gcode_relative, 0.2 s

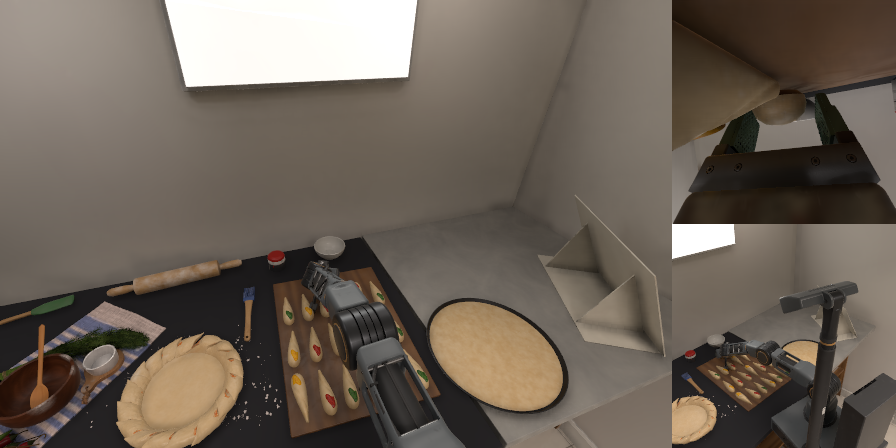R 803 124 35, 74 -17 -65, 22 98 -1, 70. Base. Camera 29 159 739, 84 -8 -54, -9 -100 0

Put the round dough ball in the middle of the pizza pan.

G91 G1 X-0.1 Y0.0 Z-0.1 A0.0 B-0.5 C0.0 S46.0
